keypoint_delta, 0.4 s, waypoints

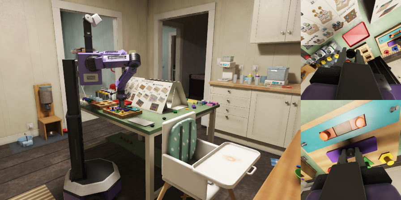R -258 445 1656, 1 100 0, 59 0 -81, 27. L -285 188 2045, 0 100 0, 3 0 -100, 29. Base. Camera 504, 0 22 97, 100 0 0

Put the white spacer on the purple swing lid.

R501501500490499512507500488 L499500499501501510502500495 B500500500
